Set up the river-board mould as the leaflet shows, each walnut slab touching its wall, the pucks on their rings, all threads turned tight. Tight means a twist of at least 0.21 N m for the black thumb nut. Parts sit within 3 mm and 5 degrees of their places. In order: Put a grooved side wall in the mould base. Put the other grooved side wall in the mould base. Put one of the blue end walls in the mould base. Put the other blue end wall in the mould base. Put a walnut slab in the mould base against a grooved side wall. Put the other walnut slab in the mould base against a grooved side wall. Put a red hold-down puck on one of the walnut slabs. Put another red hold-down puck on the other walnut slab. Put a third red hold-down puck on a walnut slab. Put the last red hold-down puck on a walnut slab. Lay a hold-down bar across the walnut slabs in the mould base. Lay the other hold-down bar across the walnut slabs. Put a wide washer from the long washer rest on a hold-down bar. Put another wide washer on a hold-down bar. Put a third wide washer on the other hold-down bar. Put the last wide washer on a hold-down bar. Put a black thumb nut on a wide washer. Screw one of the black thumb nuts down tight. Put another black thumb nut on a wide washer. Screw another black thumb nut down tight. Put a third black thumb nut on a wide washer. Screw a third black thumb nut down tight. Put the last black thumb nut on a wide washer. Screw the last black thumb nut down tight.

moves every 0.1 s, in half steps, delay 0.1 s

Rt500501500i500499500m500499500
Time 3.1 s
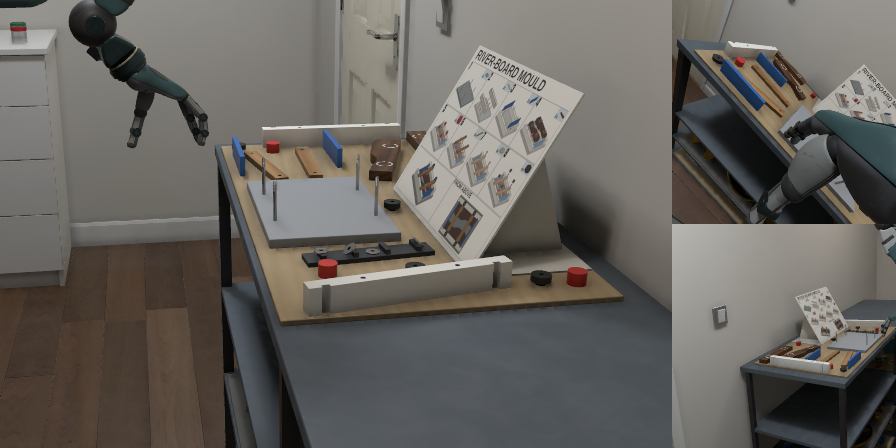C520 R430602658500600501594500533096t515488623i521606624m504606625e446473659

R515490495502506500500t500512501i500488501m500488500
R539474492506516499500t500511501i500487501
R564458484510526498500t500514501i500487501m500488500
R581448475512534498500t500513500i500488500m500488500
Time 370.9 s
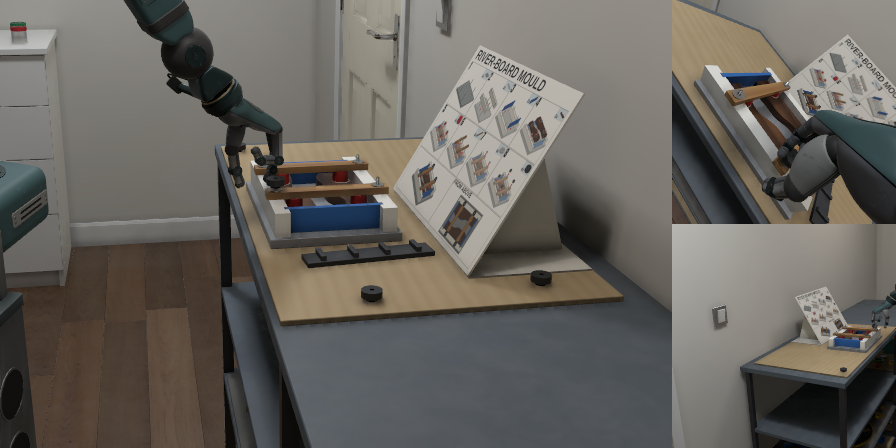C520 R474606616500600500588500547021t515519625i517567625m506543574e402484573

R526500475500508500500i498510501
R514500466500510500500i498504500
R500500467500508500500i498500500
R488500472500506500500i500496500
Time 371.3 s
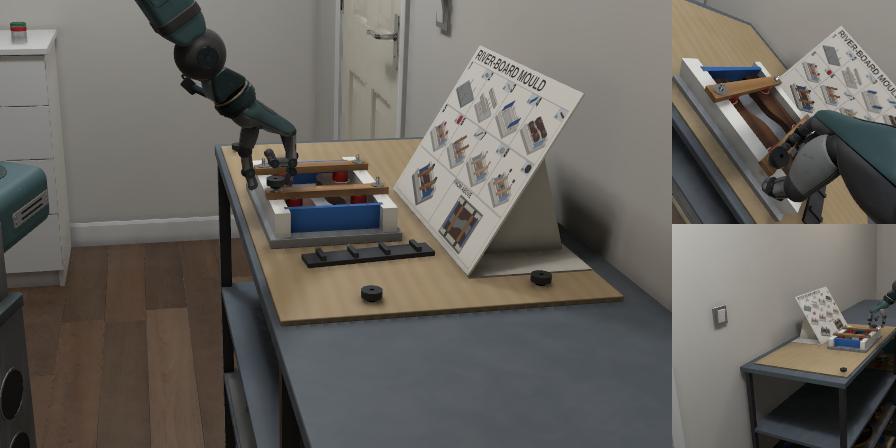C520 R479606612500600500590500543027t515519625i515579626m506543574e404485572

R479500476i500494500
R472500484i501493499
R466500496500496500500i501492499
R466502512500494500500i502492499
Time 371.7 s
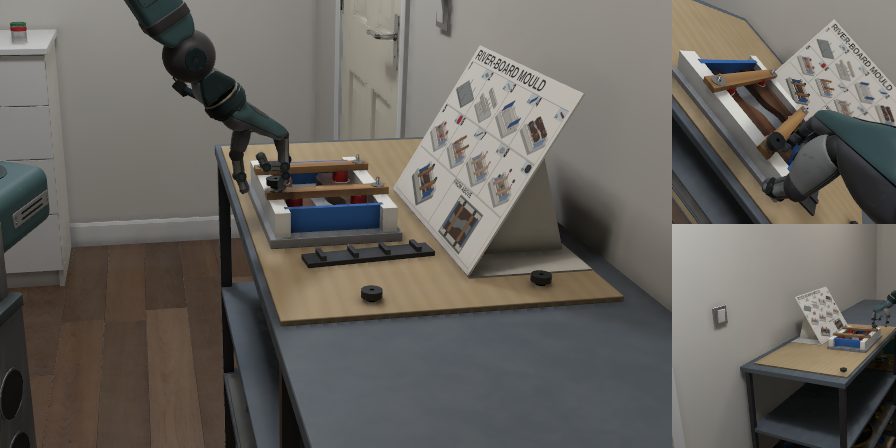C520 R476606608500600500592500540028t515519625i514580626m506543574e401484570

R474500526500490500500i502493500
R487502538498490501500i502497500
R503502539498492501500i501501500
R516502533500494500500
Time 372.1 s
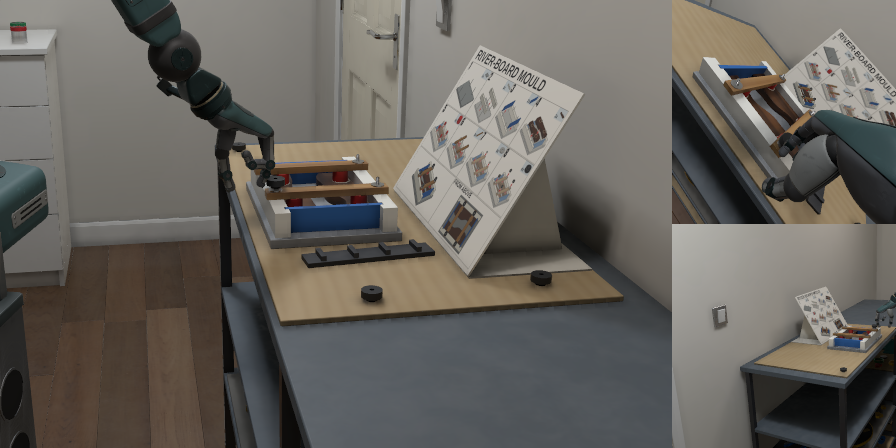C520 R470606609500600500590500544023t515519625i515569625m506543574e399483571

R524500524i500505501
R531500514500500500500i499508502
R534500501500504500500i499510502
R531500488500506500500i498510501
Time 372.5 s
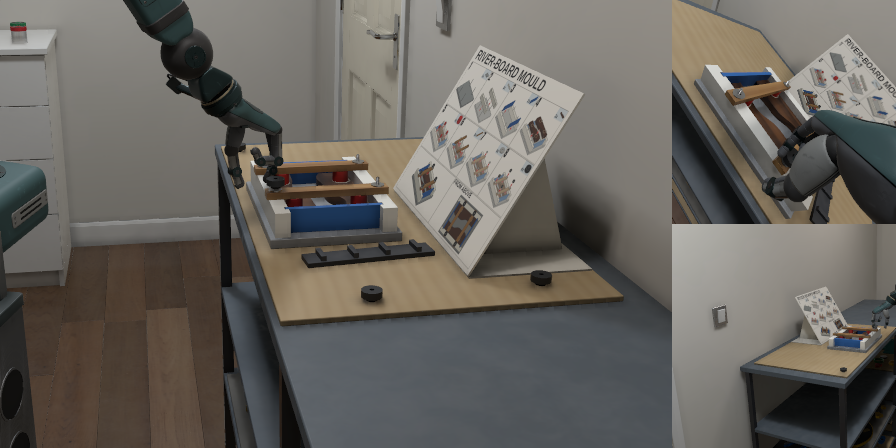C520 R474607616500600500588500547022t515519625i517568625m506543574e402484573

R526500475500508500500i498509501
R514502466500510500500i498504500
R500500467500508500500i498500500
R488500472500506500500i498498499
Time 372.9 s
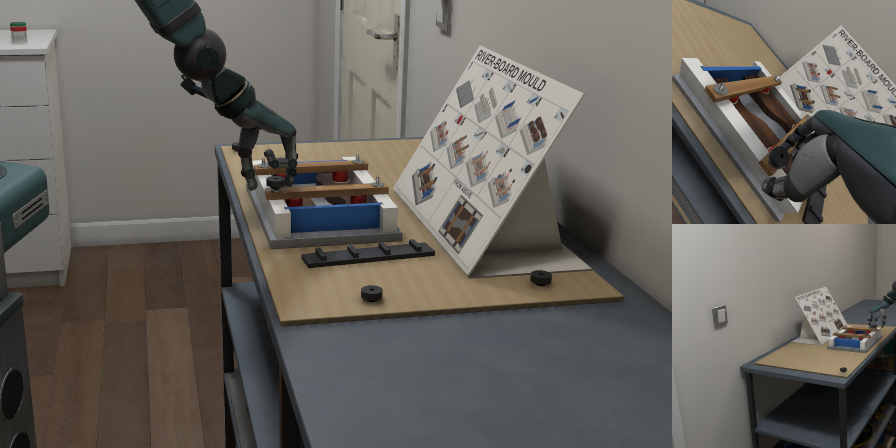C520 R479607612499600500590500543027t515519625i516579626m506543574e405485573

R480500478i499496499
R472500484500500500500i500494499
R469500496500496500500i501494500
R467500511500494500500i502493500
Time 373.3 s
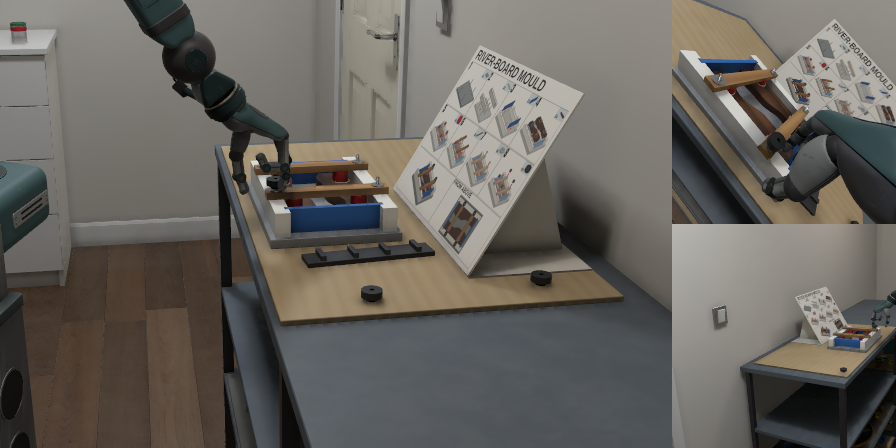C520 R475607607500600500592500540028t515519625i513580625m506543574e402484570

R474500526500490500500i502493500
R486502540500490500500i502496500
R501502540500490500500
R516502533i501503500
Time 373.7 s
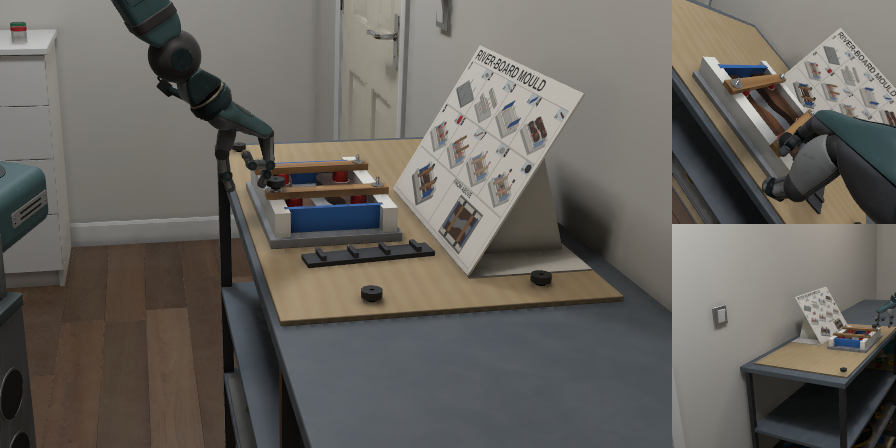C520 R470606610500600500590500545023t515519625i515569625m506543574e399483571

R526500526i500505501
R531500516500500500500i499508501
R535502503500504500500i498510501
R533500490500506500500i498511501
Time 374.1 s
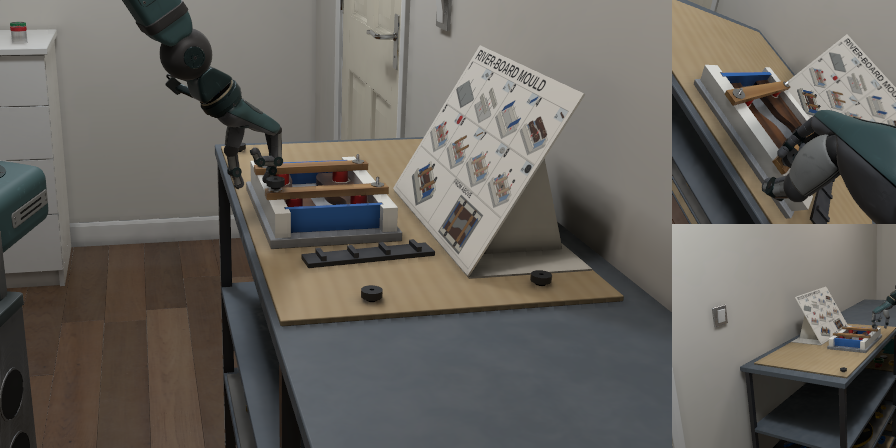C520 R474607616500600500588500547021t515519625i517567625m506543574e402484573

R526500475500508500500i498510501
R515500465500508500500i498504500
R500500467500508500500
R489500473i499498500
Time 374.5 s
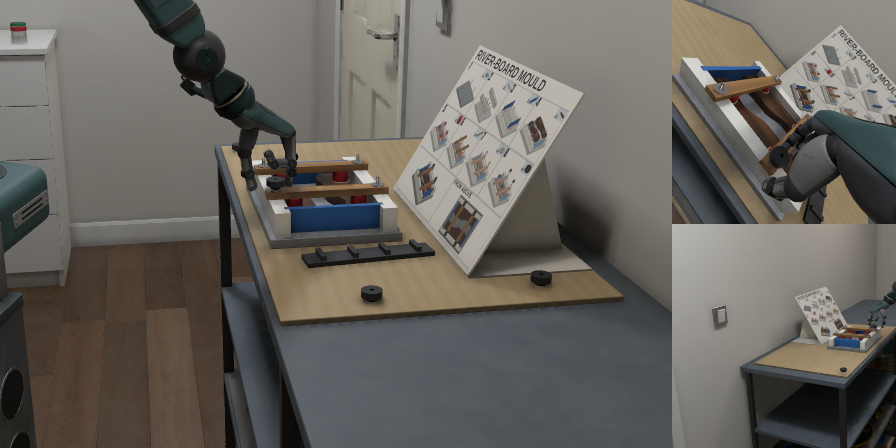C520 R478607613500600500590500543027t515519625i515579626m506543574e405485573

R480500478i499496500
R472500484i500494500
R468500495500498500500i501493500
R467502511500494500500i502492500
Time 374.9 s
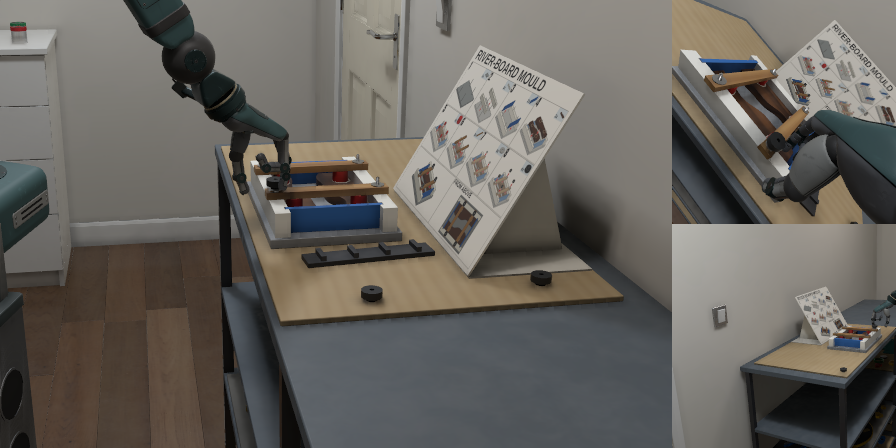C520 R476607608500600500591500541028t515519625i513581626m506543574e402484570

R473500527500492500500i502492499
R486502540498490501500i502496499
R501502540498490501500
R516502533i501503501
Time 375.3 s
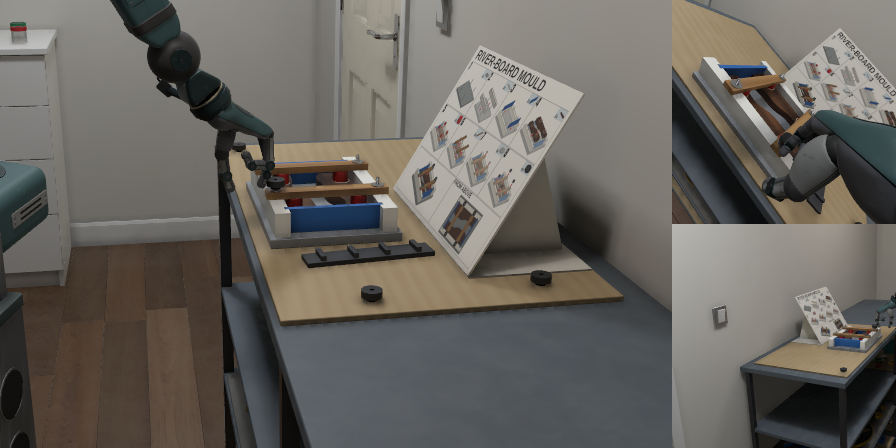C520 R470607610500600500590500545023t515519625i515569624m506543574e399483571

R526502526i500505501
R532502515i499508502
R535502503500504500500i499510502
R533500490500506500500i498511502
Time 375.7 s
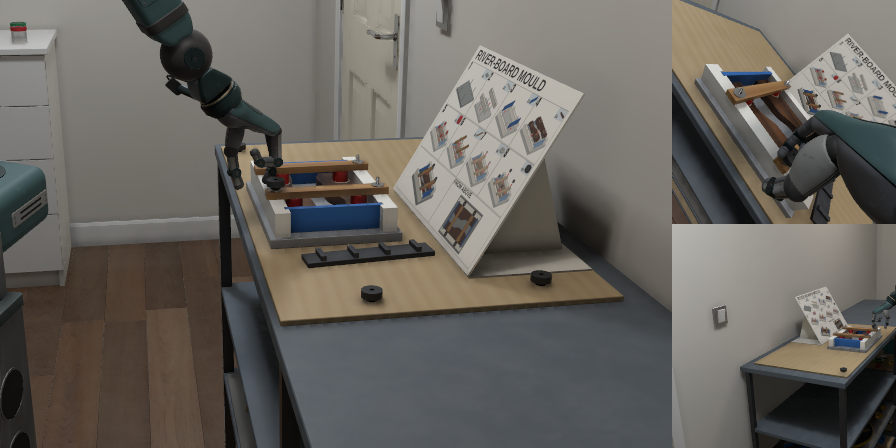C520 R474607615500600500588500547021t515519625i517567624m506543574e403485573

R526500482500506500500i498511501
R515500483i498505500
Ri498501499
R500500500i499497499
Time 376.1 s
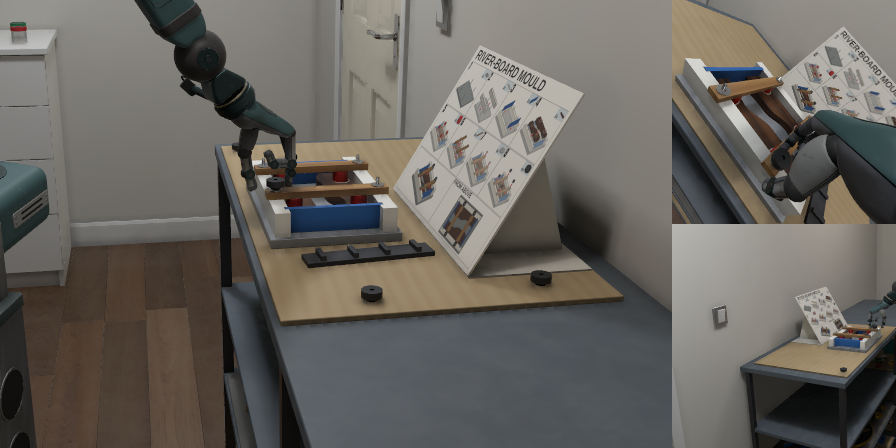C520 R478607613500600500590500544027t515519625i516579626m506543574e405485573

Ri500496500
R502500493500502500500i500495500
R502498480500506500500
R496500473500506500500i500495500
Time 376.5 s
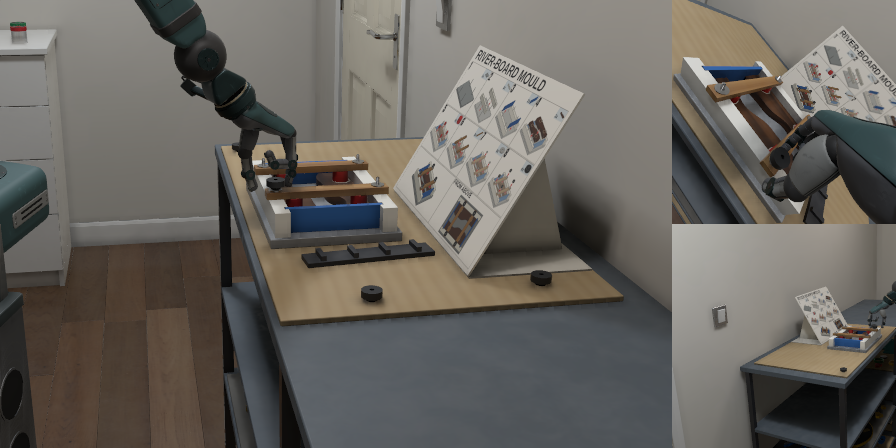C520 R479607613500600500590500544027t515519625i515577626m506543574e405485573

R486500470500506500500i501495499
R476500476i501494499
R469500484500500500500i501493499
R468500498500496500500
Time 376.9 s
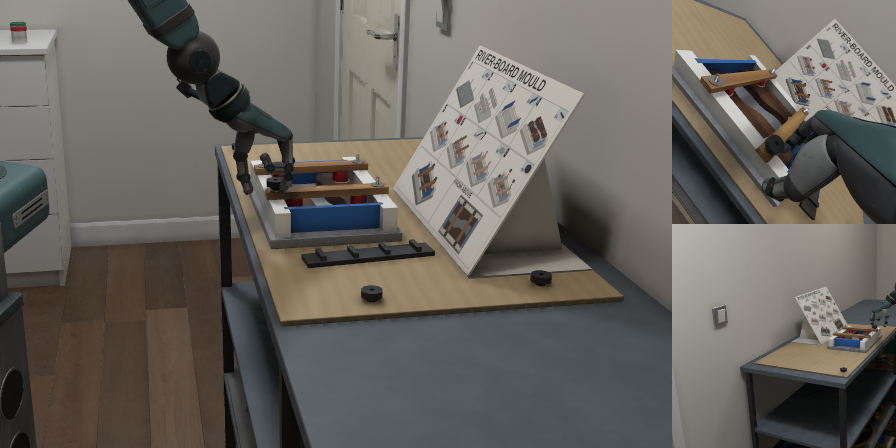C520 R477607608500600500592500540027t515519625i514577626m506543574e403484571

R466500512500494500500i501494499
R474500526500492500500
R487502536498490501500i501499500
R501502537498490501500i501501501
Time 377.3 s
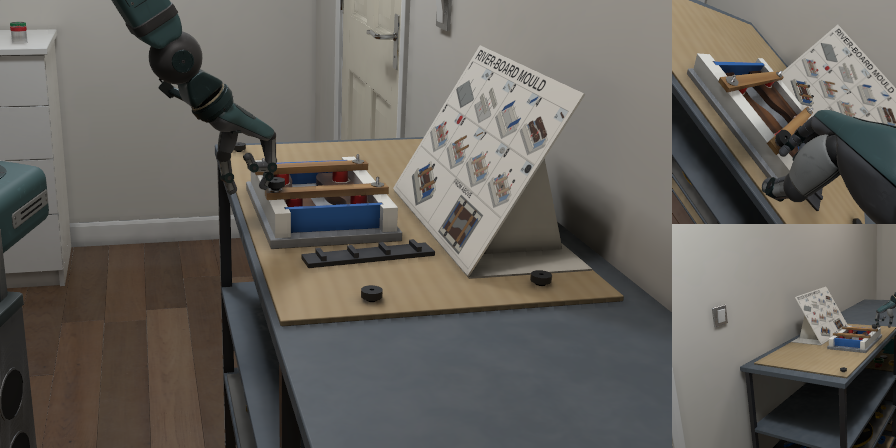C520 R471607608500600500591500542023t515519625i515570624m506543574e399483570

R515502532i501503501
R524500524i500506501
R532502515500502500500i499508501
R534502501500504500500i498510502
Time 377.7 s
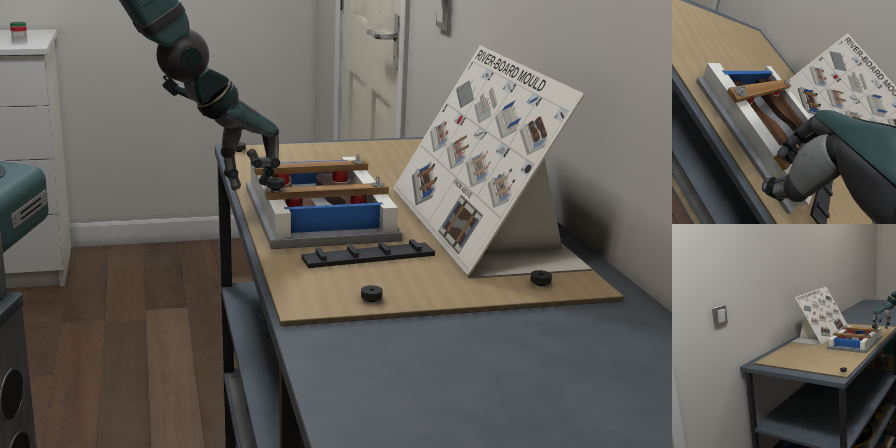C520 R472607615500600500588500547021t515519625i517566624m506543574e402484573

R531500488500506500500i498511501
R525500473500508500500i498510501
R515500465500508500500i498504500
R501500466500508500500
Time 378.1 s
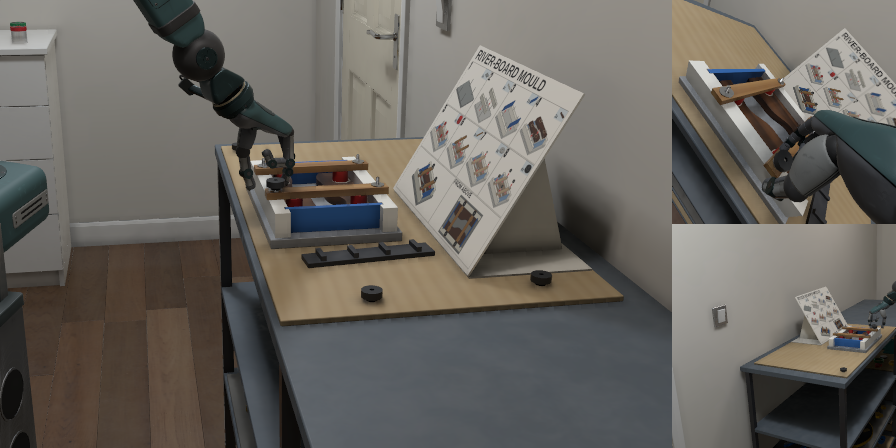C520 R478607614499600500590501544027t515519625i516579626m506543574e405485573

R488500472i499497500
R479500476500504500500i500495500
R472500484500500500500i500493499
R468500498500498500500i501493499
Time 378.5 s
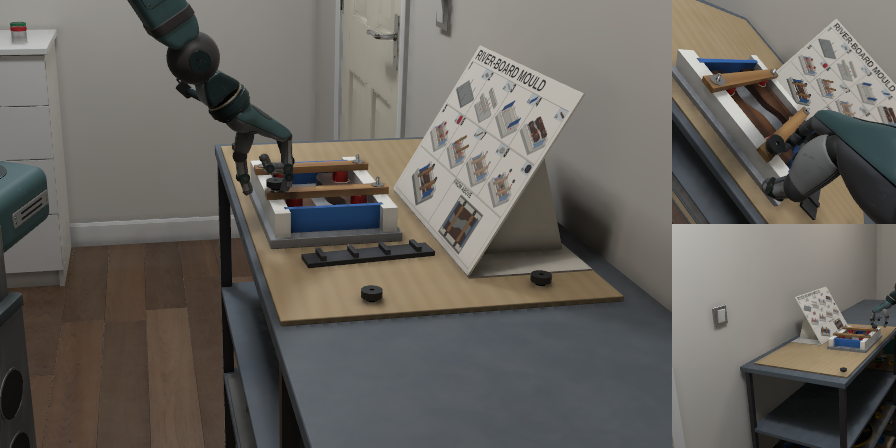C520 R476607608500600500591500540028t515519625i514580626m506543574e403484571

R466500512500494500500i501492499
R474500526500490500500i502493499
R486502537500490500500i502497500
R503502539500492500500
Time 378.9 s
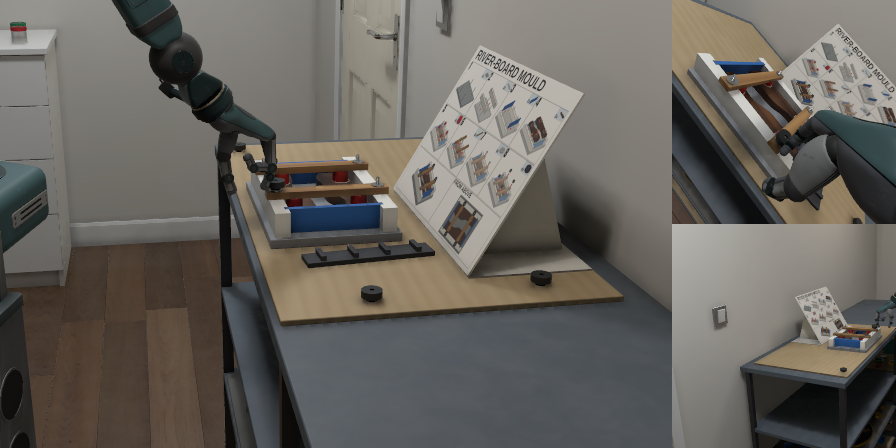C520 R470607609500600500590500543023t515519625i514571625m506543574e400483570

R516502533500494500500i501503501
R528500529i500505501
R537500527i499508501
R542500515500502500500t500501500
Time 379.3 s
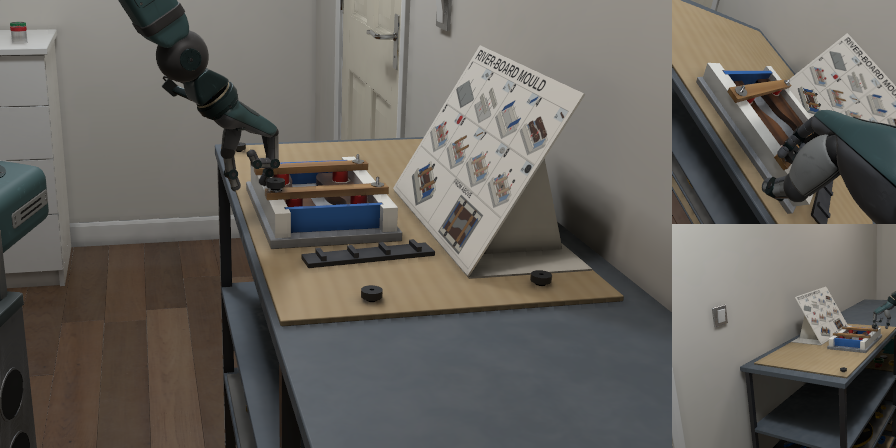C520 R472607615500600500588500547021t515519625i517566624m506543574e402484573

R542500492500506500500i498508501
R531498481500508500500i499502501
Rt500501500i499499500
Ri500498500
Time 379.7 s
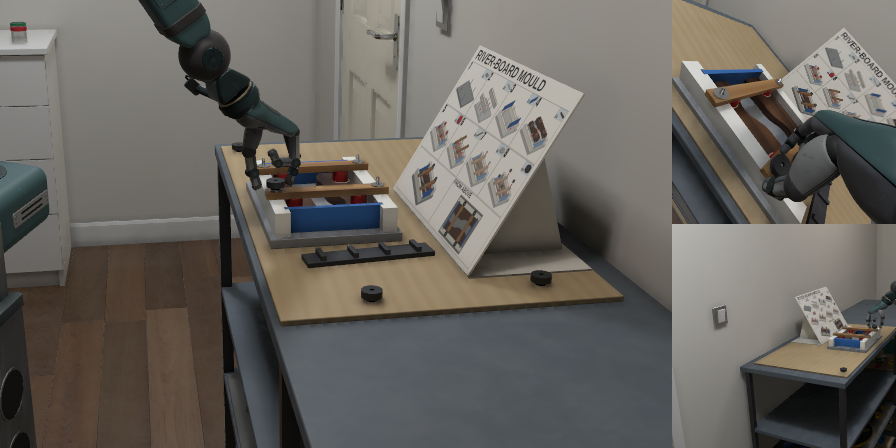C520 R480607615500600500590500544025t515520625i515575626m506543574e406486574

hold
hold
Rt500505500i500494500
hold
Rt500505500i500494500
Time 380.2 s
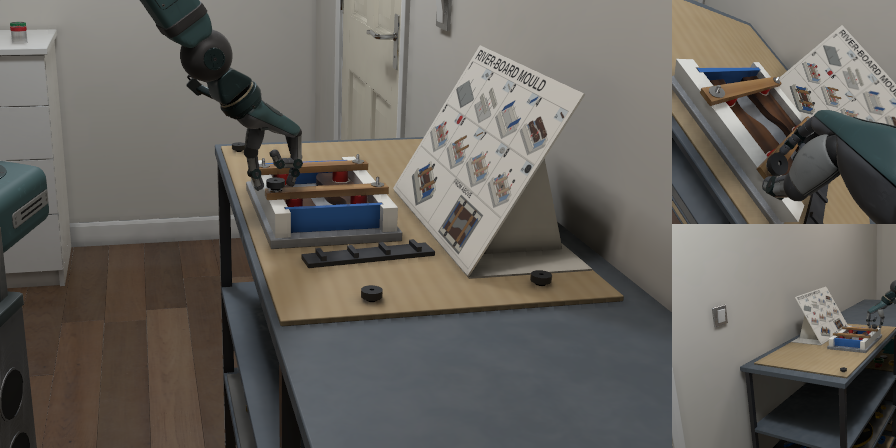C520 R481607614500600500590500544022t515521625i515573626m506543574e406486574

Rt500505500i500493500
Rt500505500i500496500
Rt500505500i500499500
Rt500502499i501494498
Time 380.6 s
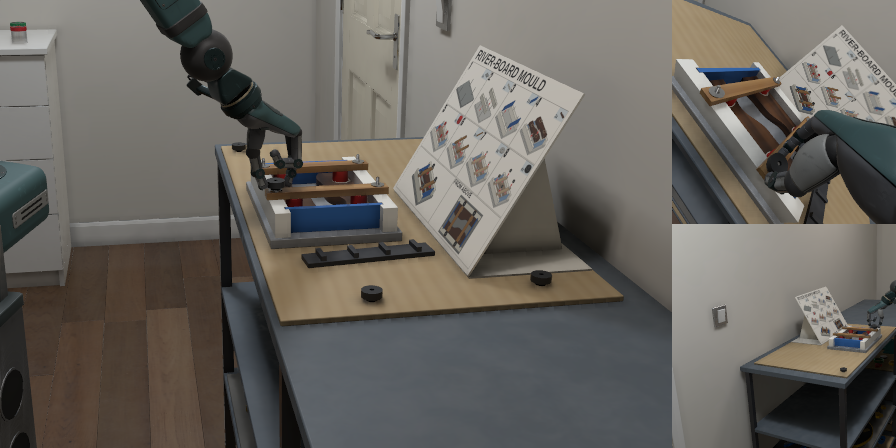C520 R481607615500600500590500544014t515527625i515567626m506543574e406486574

Rt500506498i501490497m500500498
Rt501507498i502488497m500500497
Rm500500497
R499500498i501490498m500500497
Rm500500497
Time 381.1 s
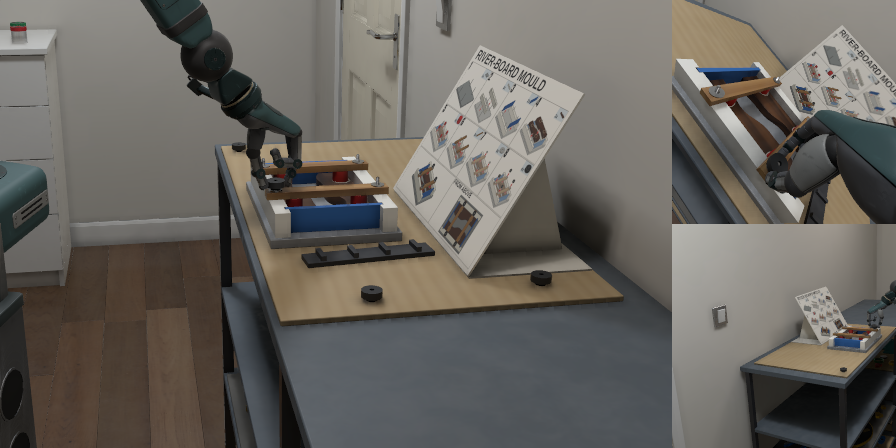C520 R481607615500600500590500544012t515528624i516566626m506544571e407486574

Rm500500497
hold
Rm500500497
hold
hold
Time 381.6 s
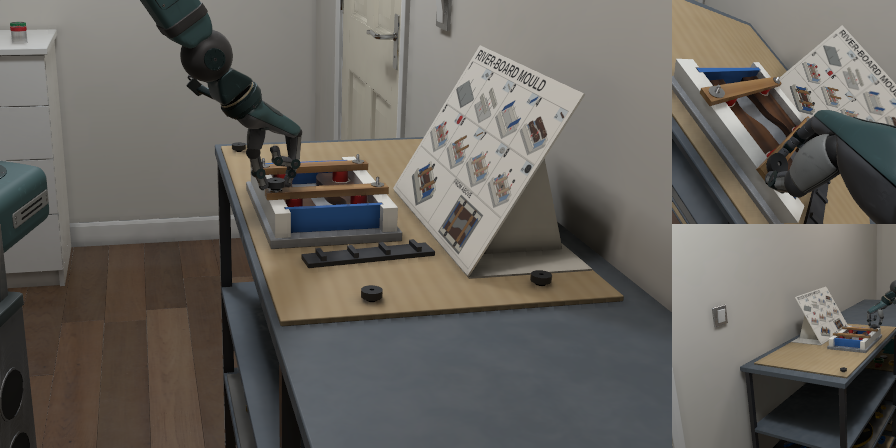C520 R481607615500600500590500544013t515527624i515566626m507544567e407486574

Rm500500497
hold
hold
Rm500501499
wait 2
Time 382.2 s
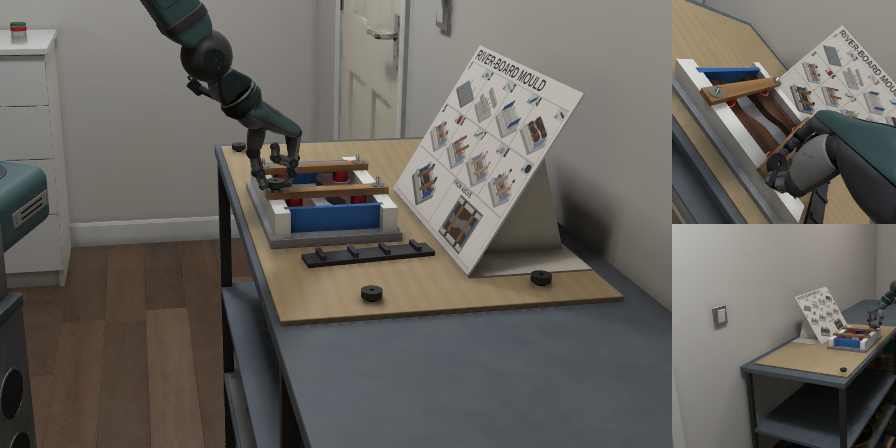C520 R481607615500600500590500544013t515527624i515566626m507545563e407486574

Rt500504499i500496499m500499502
Rt500496500i500504500
Rt498495500i502505500m500499503
Rt493497500i508502500m500500503
Rt486502500i513498500
Rt484507500i515493500m500500502
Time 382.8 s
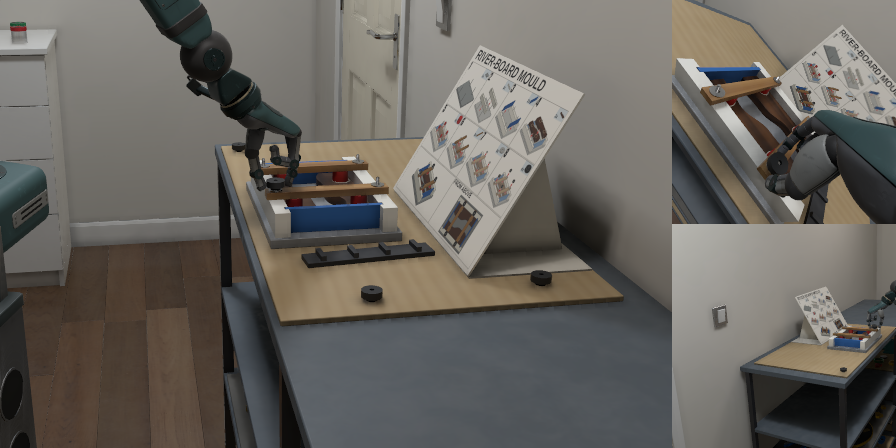C520 R481607614500600500590500544018t511524624i520570626m507543567e407486574

Rt489508500i510492500m500500502
Rt497509500i503491499
Rt505510499i497490498
Rt508510499i494490498m500500501
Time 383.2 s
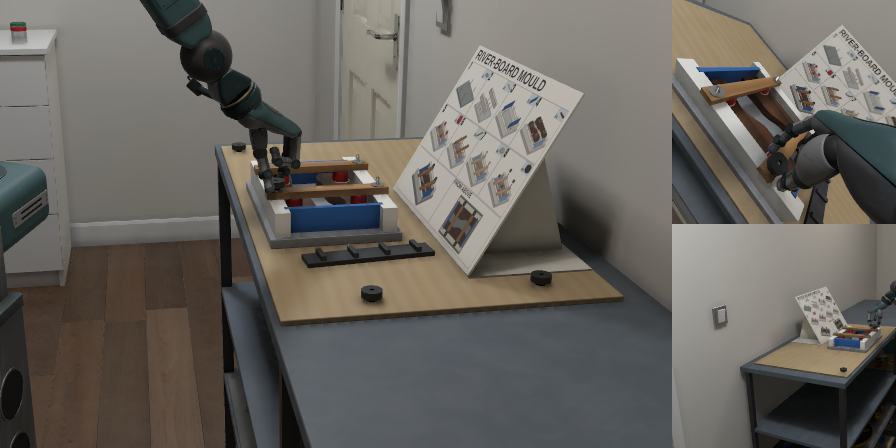C520 R481607614500600500590500544005t498532625i531561626m507544569e407486574

Rt508505500i495493499
Ri495494498
Rt508503500i494495498
Rt510503499i494495497
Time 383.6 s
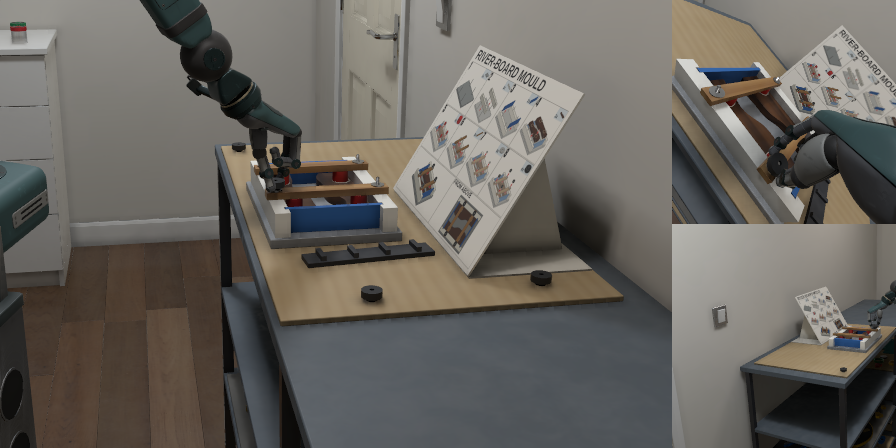C520 R481607615500600500590500544003t501534624i529560626m507543569e407486574

Rt511504499i493495498m500500501
Rt512504498i493494497
Rt512505498i493494498
Rt512507498i494493498
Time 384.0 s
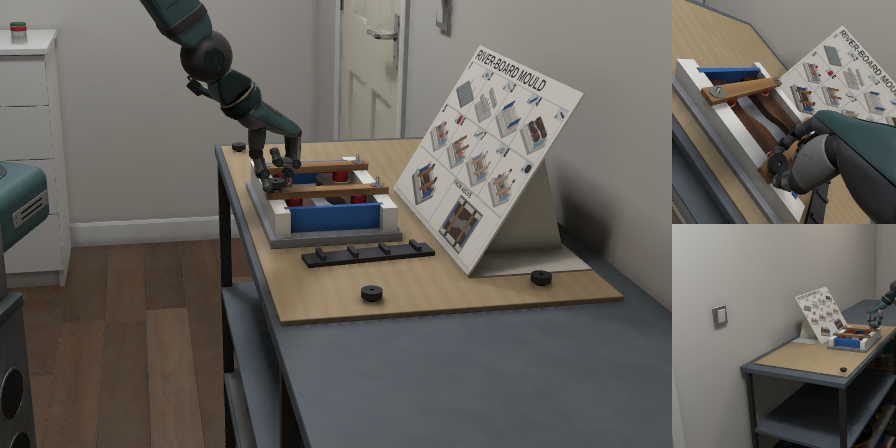C520 R481607615500600500590500544009t506530624i522565626m507543570e407486574

Ri495492498
Rt506498500i496502500
Rt505495500i498504500
Rt503495500i499505500
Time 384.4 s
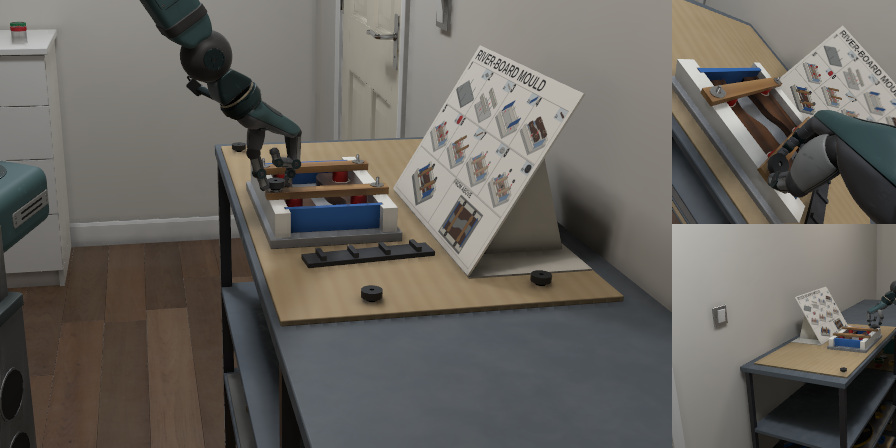C520 R481607615500600500590500544013t512527624i515567626m507544570e407486574

Rt497497500i505503500
Rt489501500i511499500
Rt484505500i515494500
Rt486508500i513492500
